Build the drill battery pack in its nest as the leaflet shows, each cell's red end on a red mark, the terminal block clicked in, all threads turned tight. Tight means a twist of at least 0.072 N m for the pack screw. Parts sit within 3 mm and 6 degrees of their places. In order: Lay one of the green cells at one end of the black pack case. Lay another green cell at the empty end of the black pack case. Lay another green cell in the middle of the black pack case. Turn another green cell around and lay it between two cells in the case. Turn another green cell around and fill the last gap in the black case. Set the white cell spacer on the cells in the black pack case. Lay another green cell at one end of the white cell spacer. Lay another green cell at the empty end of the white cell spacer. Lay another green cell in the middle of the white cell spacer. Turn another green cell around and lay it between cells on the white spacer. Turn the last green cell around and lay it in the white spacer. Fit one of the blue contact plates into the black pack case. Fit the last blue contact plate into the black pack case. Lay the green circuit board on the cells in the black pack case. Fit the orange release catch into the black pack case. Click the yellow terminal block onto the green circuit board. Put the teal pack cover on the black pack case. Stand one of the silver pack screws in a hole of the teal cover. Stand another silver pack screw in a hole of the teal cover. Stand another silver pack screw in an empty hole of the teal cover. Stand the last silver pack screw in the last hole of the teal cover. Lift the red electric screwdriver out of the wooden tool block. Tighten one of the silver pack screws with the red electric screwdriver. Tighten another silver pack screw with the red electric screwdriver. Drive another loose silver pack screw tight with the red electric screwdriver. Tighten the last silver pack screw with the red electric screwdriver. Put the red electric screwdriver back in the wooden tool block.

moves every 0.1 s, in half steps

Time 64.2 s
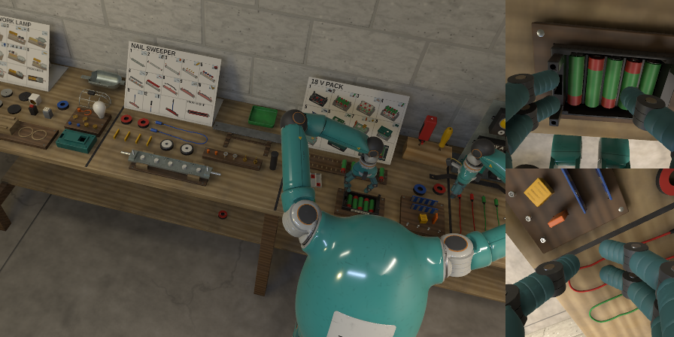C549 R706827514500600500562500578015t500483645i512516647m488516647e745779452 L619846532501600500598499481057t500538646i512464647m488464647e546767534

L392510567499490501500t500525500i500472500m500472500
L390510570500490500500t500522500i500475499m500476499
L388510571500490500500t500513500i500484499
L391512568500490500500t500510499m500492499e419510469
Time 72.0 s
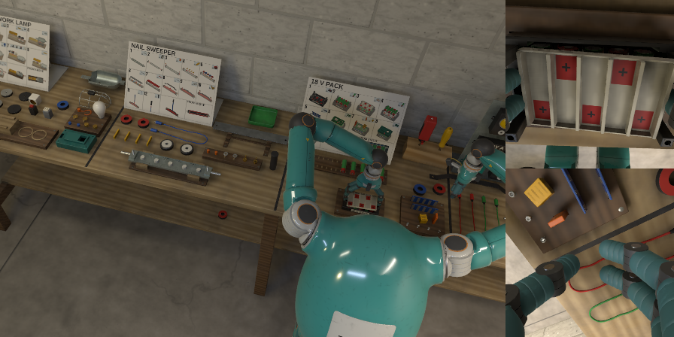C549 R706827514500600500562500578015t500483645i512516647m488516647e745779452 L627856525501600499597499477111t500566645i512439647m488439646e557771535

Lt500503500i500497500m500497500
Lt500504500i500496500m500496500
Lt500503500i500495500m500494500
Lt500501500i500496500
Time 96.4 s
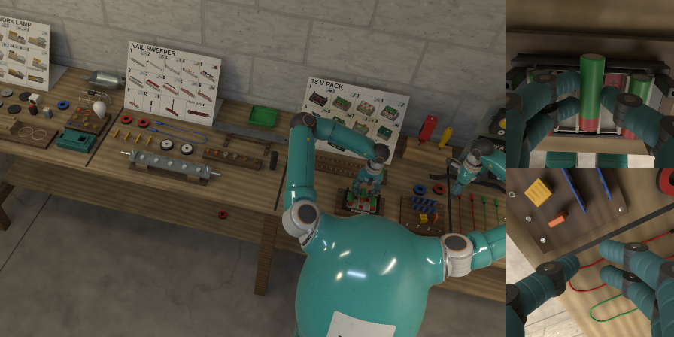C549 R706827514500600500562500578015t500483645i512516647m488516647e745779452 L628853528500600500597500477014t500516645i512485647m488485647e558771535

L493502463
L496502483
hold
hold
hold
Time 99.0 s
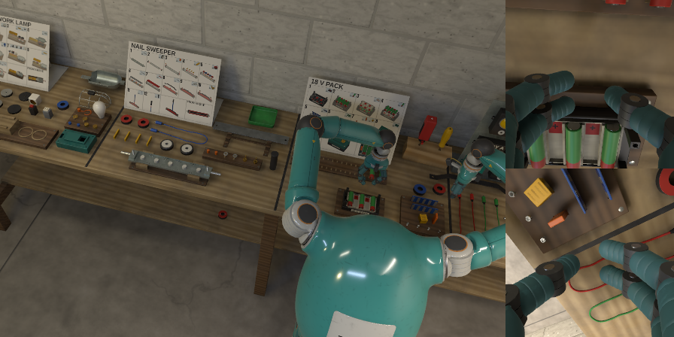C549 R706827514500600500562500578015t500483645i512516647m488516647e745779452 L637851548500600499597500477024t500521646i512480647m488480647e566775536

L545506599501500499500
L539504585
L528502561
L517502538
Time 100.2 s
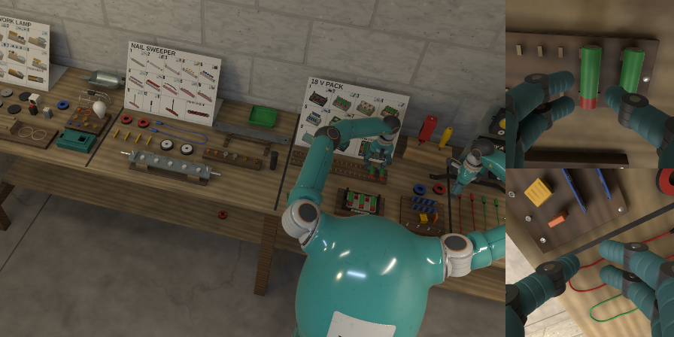C549 R706827514500600500562500578015t500483645i512516647m488516647e745779452 L646855568500600500597500477024t500521646i512480647m488480647e580785534

L500540500500498500500
L500534500
L500524500e503506500
L500514500
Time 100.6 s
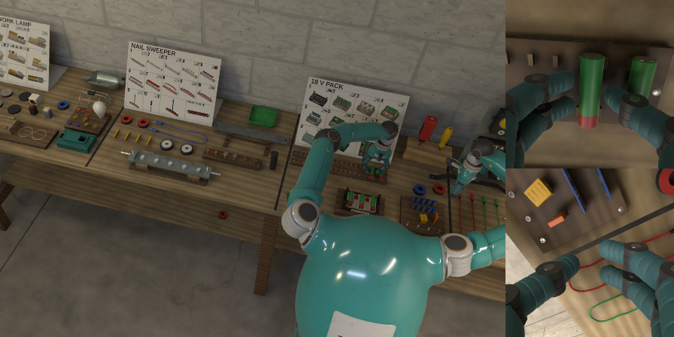C549 R706827514500600500562500578015t500483645i512516647m488516647e745779452 L646862568500600500598500478024t500521646i512480647m488480647e581788534

hold
L500502500
Lt500495500i500505500m500505500
Li500506500m500506500
Lt500495500i500506500
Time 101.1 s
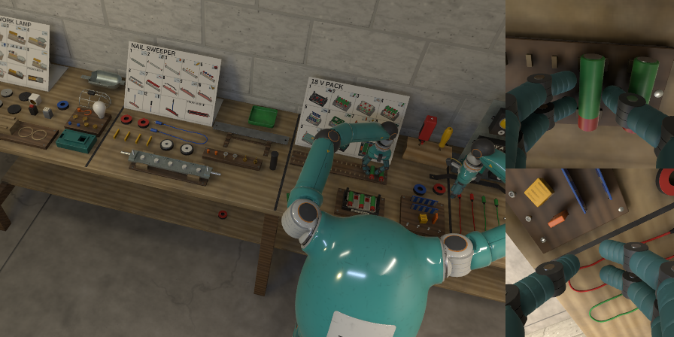C549 R706827514500600500562500578015t500483645i512516647m488516647e745779452 L646862568500600500598500478018t500518646i512483647m488483647e581788534

Li500506500m500506500
Lt500499499i500502499m500502499
Lt500495498i500503498m500504498
Lt500491497i500505498m500505498
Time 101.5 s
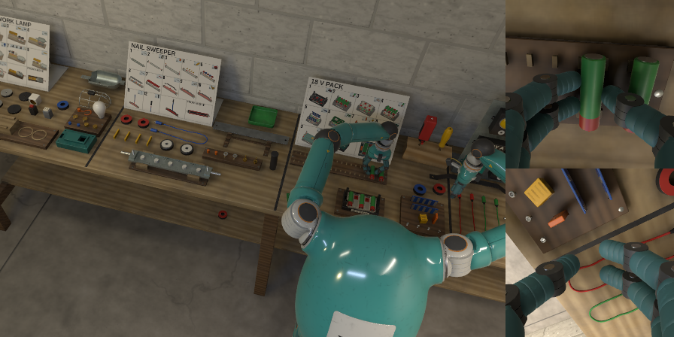C549 R706827514500600500562500578015t500483645i512516647m488516647e745779452 L646862568500600500598500478015t500518646i512485647m488485647e581788535

Lm500505498
Lt500492497
hold
Lm500506498
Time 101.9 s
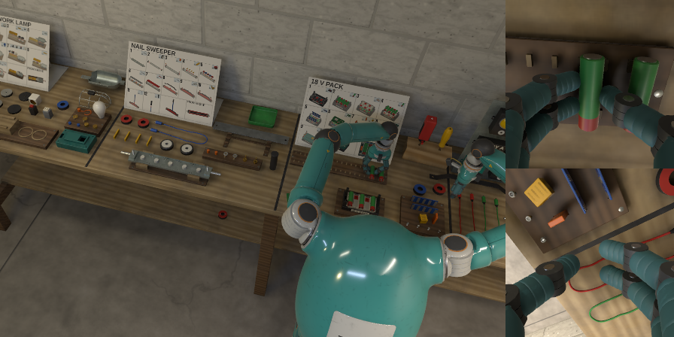C549 R706827514500600500562500578015t500483645i512516647m488516647e745779452 L646862568500600500598500478014t500516646i512485647m488485647e581788535

hold
hold
L500484500
L500470497500496500500
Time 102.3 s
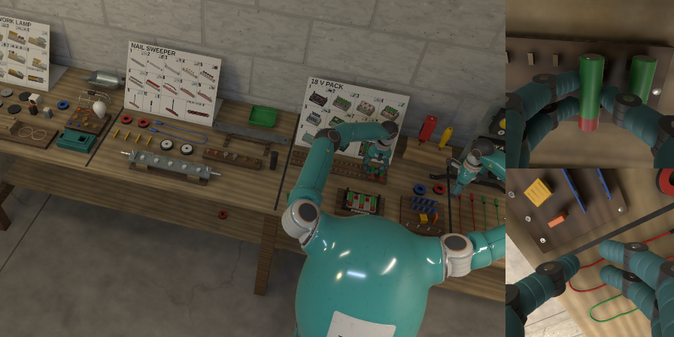C549 R706827514500600500562500578015t500483645i512516647m488516647e745779452 L646860568500600500598500478014t500516645i512485647m488485647e581788534

L497460492500484500500
L491458486500470500500
L485464478500452500500
L482476470499436501500
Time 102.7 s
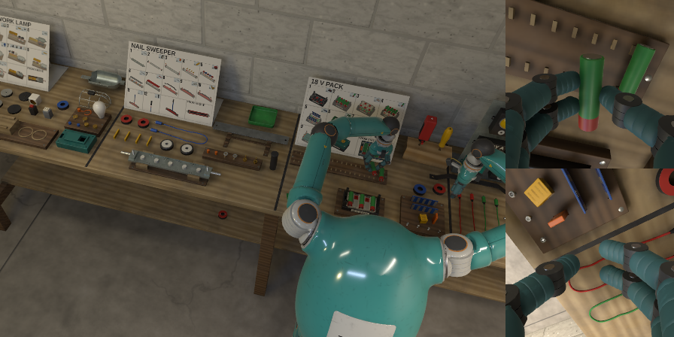C549 R706827514500600500562500578015t500483645i512516647m488516647e745779452 L645853565501600500600499500014t500516645i512485647m488485647e577781535

L477488463499420501500
L474492457500406500500
L473496453500398500500e470454494
L471498452499394501500e474458493
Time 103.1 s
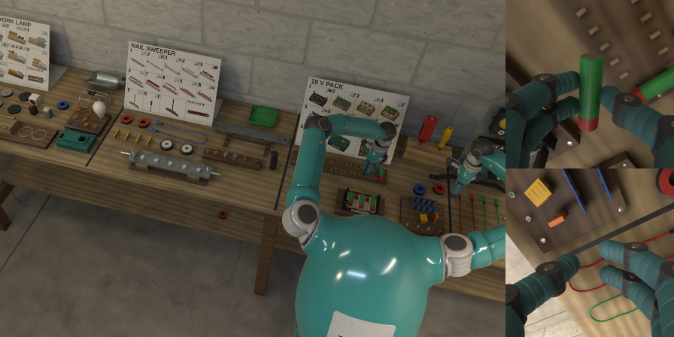C549 R706827514500600500562500578015t500483645i512516647m488516647e745779452 L639851555501600501572499569014t500516645i512485647m488485647e570773534

L471498452499394501500e476460491
L473502453499396501500
L473500453499398501500
L473500453499398501500
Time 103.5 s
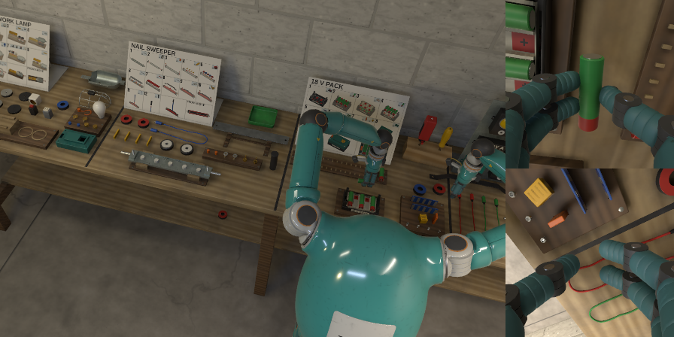C549 R706827514500600500562500578015t500483645i512516647m488516647e745779452 L633851544501600500504500600014t500516645i512485647m488485647e565765532

L473498453500396500500
Re501500501 L473498453500396500500e493452478
L473498453499394501500
L473498453499398501500
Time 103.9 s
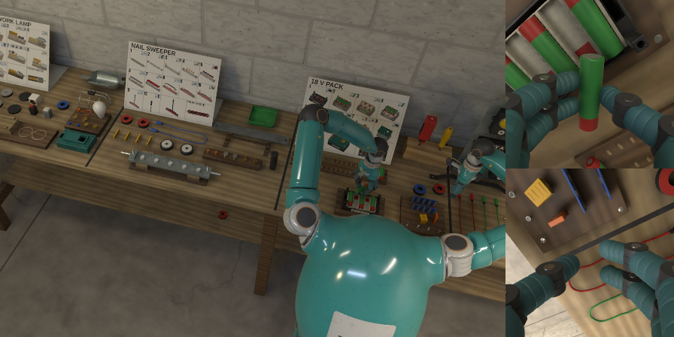C549 R706827514500600500562500578015t500483645i512516647m488516647e745779452 L627851534501600500432500574014t500516645i512485647m488485647e563754527

L474502454499404501500
L477500463500416500500
L483500474500438500500
L491498483499462501500
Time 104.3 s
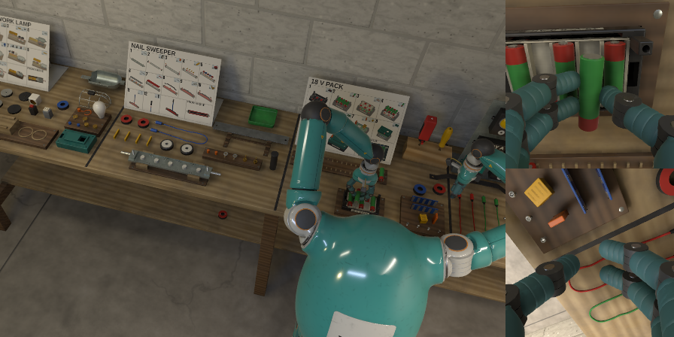C549 R706827514500600500562500578015t500483645i512516647m488516647e745779452 L622851526501600500404501529014t500516645i512485647m488485647e563747522

L497500492499482501500
L499500499500494500500
hold
Lt500494498i500506498
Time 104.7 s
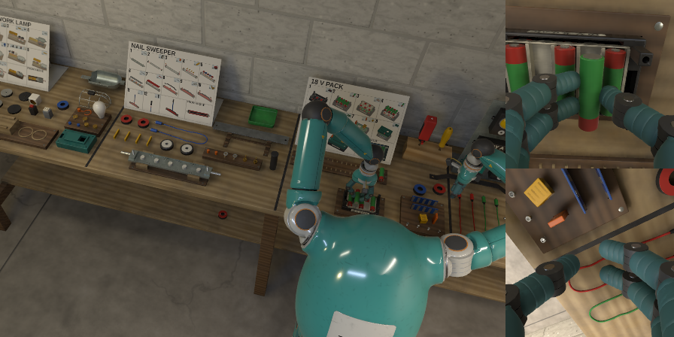C549 R706827514500600500562500578015t500483645i512516647m488516647e745779452 L622851526501600500403501523014t500516645i512485647m488485647e564746522

hold
L501502499
L501504499
L500506500
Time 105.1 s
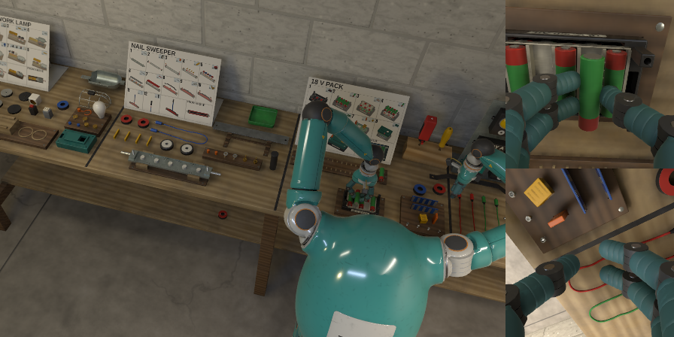C549 R706827514500600500562500578015t500483645i512516647m488516647e745779452 L622851526501600500403501524014t500516646i512485647m488485647e564746522

L500506500
hold
hold
L500500500500498500500
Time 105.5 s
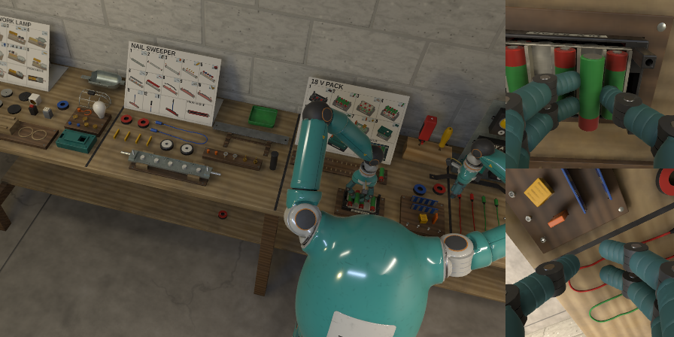C549 R706827514500600500562500578015t500483645i512516647m488516647e745779452 L622852526501600500403501523014t500516646i512485647m488485647e564746522

hold
hold
Lt500495498i500504498m500504498
Lt500498499i500502499m500501499
Lt500501500i500499500m500499500
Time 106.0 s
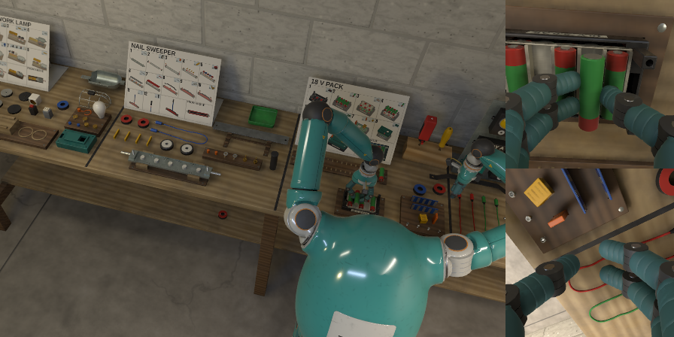C549 R706827514500600500562500578015t500483645i512516647m488516647e745779452 L622852526501600500403501523014t500516646i512485647m488485647e564746522

Lt500502500i500498500m500498500
Lt500503500i500496500m500497500
Lt500504500i500495500m500496500
Lt500503500i500496500m500496500
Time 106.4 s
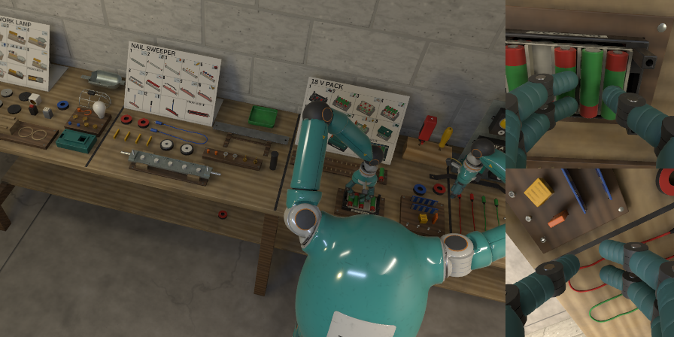C549 R706827514500600500562500578015t500483645i512516647m488516647e745779452 L622852526501600500403501523021t500520646i512482647m488482647e564746522

hold
Lm500499500
hold
hold
L505494507
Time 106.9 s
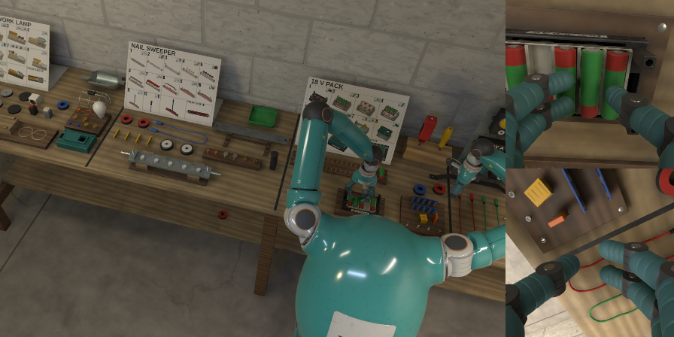C549 R706827514500600500562500578015t500483645i512516647m488516647e745779452 L622852526501600500403501523024t500521646i512480647m488480647e564746522

L513488515
L531490537
L551496557
L568502576
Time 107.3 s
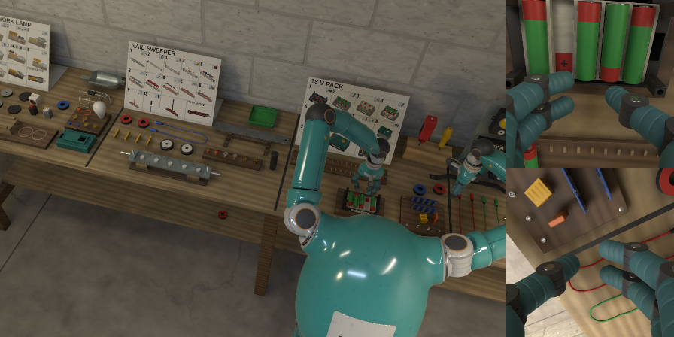C549 R706827514500600500562500578015t500483645i512516647m488516647e745779452 L630850535500600500403500523024t500521646i512480647m488480647e567750524

L579506589
L582508594
L580506593
L574504585
